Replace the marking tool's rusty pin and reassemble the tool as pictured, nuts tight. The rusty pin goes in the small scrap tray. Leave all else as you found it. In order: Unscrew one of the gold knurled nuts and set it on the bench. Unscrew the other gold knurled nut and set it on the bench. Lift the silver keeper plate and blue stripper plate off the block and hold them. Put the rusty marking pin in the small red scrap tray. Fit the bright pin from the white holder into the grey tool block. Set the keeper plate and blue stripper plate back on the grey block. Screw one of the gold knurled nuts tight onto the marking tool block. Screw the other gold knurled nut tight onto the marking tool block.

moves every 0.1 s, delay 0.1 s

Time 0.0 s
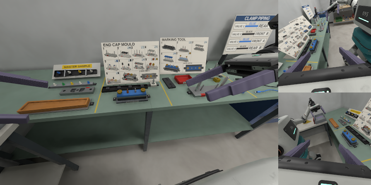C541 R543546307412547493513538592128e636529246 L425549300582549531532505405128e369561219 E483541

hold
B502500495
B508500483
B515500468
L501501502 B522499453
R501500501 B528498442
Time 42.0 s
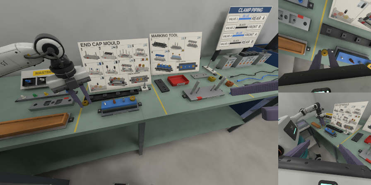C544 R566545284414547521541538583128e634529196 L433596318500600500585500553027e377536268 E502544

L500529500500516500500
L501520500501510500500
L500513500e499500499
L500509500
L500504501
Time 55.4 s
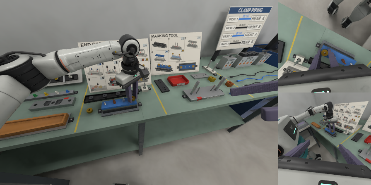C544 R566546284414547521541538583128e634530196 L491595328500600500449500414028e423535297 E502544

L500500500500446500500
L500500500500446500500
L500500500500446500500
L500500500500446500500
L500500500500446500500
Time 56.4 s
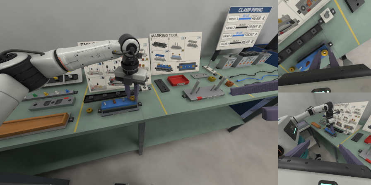C544 R566545284414547521541538583128e634529196 L491594328500600500600500494028e423534297 E502544

L500500500500446500500
L500500500500446500500
L500500500500446500500
L500500500500446500500
L500499500500446500500
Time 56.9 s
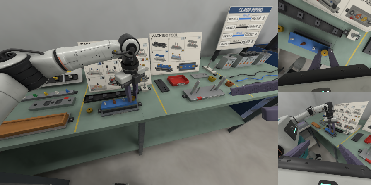C544 R566545284414547521541538583128e634529196 L491594328500600500556500583028e423534297 E502544

L500499500500446500500
L500499500500449500500
L500500500500468500500
hold
hold
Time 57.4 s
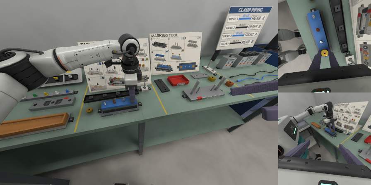C544 R566545284414547521541538583128e634529196 L491594328500600500491500600028e423534297 E502544

hold
L500500500500500500510
L500500500500500500508
hold
hold
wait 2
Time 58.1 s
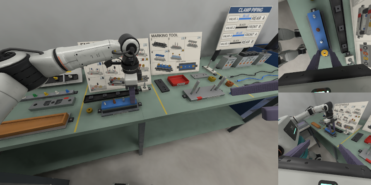C544 R566545284414547521541538583128e634529196 L491594328500600500491500600036e423534297 E502544

L500500500500512500500
L500500500500534500500
L500500500500549500500
L500500500500554500500
L500500500500554500500
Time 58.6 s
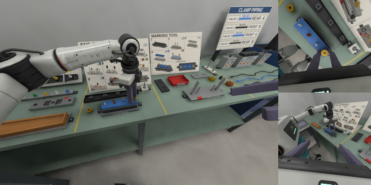C544 R566545284414547521541538583128e634529196 L491594328500600500553500585036e423534297 E502544

L500500500500554500500
L500500500500554500500
L500500500500554500500
L500500500500554500500
L501500500500554500500
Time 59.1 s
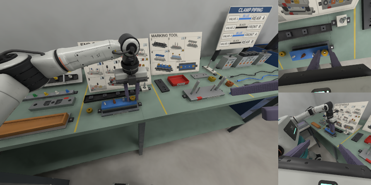C544 R566545284414547521541538583128e634529196 L491594328500600500600500499036e423535297 E502544

L501500500500554500500
L500500500500554500500
L499500500500554500500
L499500500500554500500
L500500500500554499500
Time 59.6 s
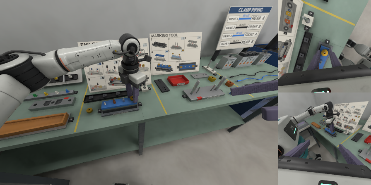C544 R566545284414547521541538583128e634529196 L491594328500600500551500414036e423535297 E502544

L500500500500554499500
L500500500500554500500
L500500500500554500500
L501500500500554500500
L500500500500554500500
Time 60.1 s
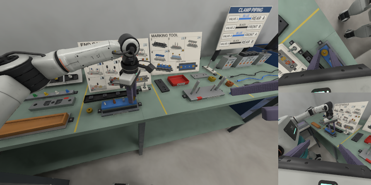C544 R566545284414547521541538583128e634529196 L491594328500600500452500412036e423536297 E502544

L500500500500554500500
L500500500500554500500
L500500500500554500500
L500500500500554500500
L500500500500554500500
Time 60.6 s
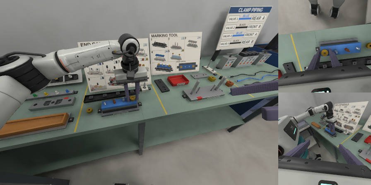C544 R566545284414547521541538583128e634529196 L491594328500600500400500496036e423536297 E502544

L500500500500554500500
L500500500501553500500
L500500500501554500500
L500500500500542500500
L500500500500520501500
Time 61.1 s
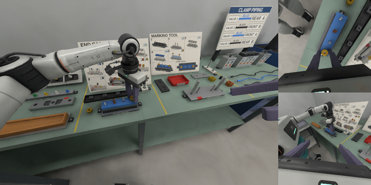C544 R566545284414547521541538583128e634529196 L491594328501600500439500579036e423536297 E502544

hold
L500500500500500500500
L499500500500499500480
hold
L500500500500500500500
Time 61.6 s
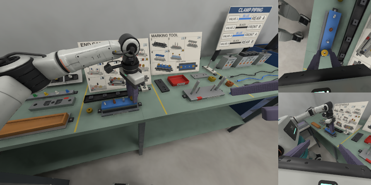C544 R566545284414547521541538583128e634529196 L491594328500600500442500581036e423536297 E502544

hold
hold
hold
L500500500500488500500
L500500500500466500500e500496500
L500500500500451500500
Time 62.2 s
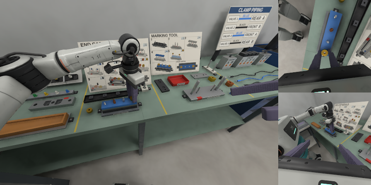C544 R566545284414547521541538583128e634529196 L491594328500600500424500565029e423536297 E502544

L500500500500446500500
L500500500500446500500
L500500500500446500500
L500500500500446500500
L500500500500446500500
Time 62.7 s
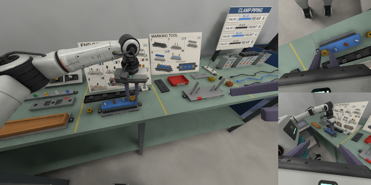C544 R566546284414547521541538583128e634529196 L491595328500600500402500479029e423536297 E502544

L500500500500446500500
L500500500500446500500
L500500500500446500500
L500500500500446500500
L500500500500446500500
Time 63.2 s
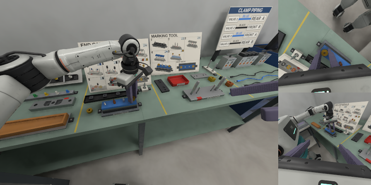C544 R566546284414547521541538583128e634529196 L491595328500600500477500403029e423536297 E502544

L500500500500446500500
L500500500500446500500
L500500500500446500500
L500500500500446500500
L500500500500446500500
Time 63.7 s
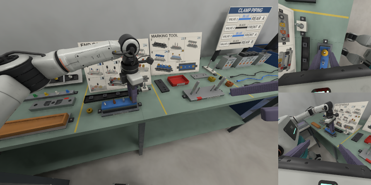C544 R566546284414547521541538583128e634529196 L491595328500600500564500423029e423535297 E502544

L500500500500446500500
L500500500500446500500
L500500500500446500500
L500500500500446500500
L500500500500446500500
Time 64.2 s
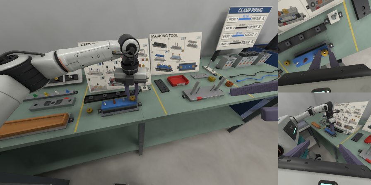C544 R566546284414547521541538583128e634529196 L491595328500600500599500515029e423535297 E502544

L500500500500446500500e501494500
L500500500500446500500
L500500500500445500500
L500500500500445500500
L500500500500446500500
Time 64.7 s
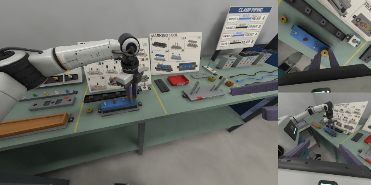C544 R566545284414547521541538583128e634529196 L491594328500600500538500593029e423533297 E502544

L500500500500459500500
L500500500500480500500
hold
hold
L500500500500500500510
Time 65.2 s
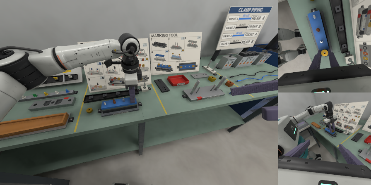C544 R566545284414547521541538583128e634529196 L491594328500600500490500600029e423533297 E502544

L500500500500500500508
hold
hold
L500500500500504500500
L500500500500523500500
L500500500500543500500
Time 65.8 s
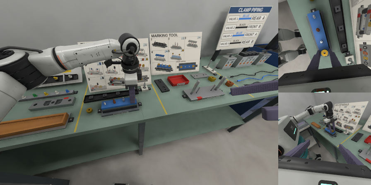C544 R566545284414547521541538583128e634529196 L491594328500600500497500600037e423533297 E502544

L500500500500552500500
L500500500500554500500
L500500500500554500500
L500500500500554500500
L500500500500554500500
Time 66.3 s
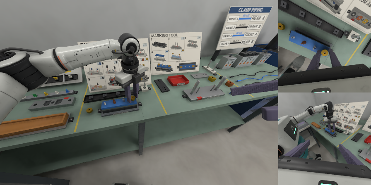C544 R566545284414547521541538583128e634529196 L491594328500600500582500557037e423534297 E502544

L500499500500554500500
L500499500500554500500
L501500500500554500500
L501501500500554500500
L500500500500554500500
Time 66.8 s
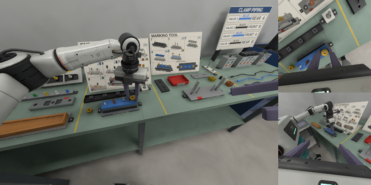C544 R566545284414547521541538583128e634529196 L491594328500600500587500450037e423534297 E502544

L499500500500554500500
L500500500500554500500
L500500500500554500500
L500500500500554500500
L500500500500554500500
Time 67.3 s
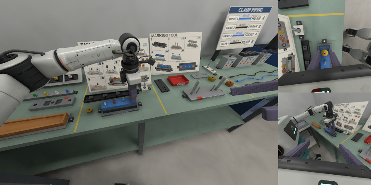C544 R566545284414547521541538583128e634529196 L491594328500600500512500401037e423535297 E502544

L500500500500554500500
L500500500500554500500
L500500500500554500500
L500500500500554500500
L500500500500554500500
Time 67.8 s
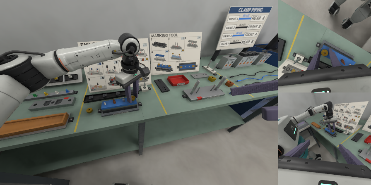C544 R566545284414547521541538583128e634529196 L491594328500600500421501439037e423536297 E502544

L500500500500554500500
L500500500500554501500
L500500500500554501500
L500500500500554500500
L500500500500554500500
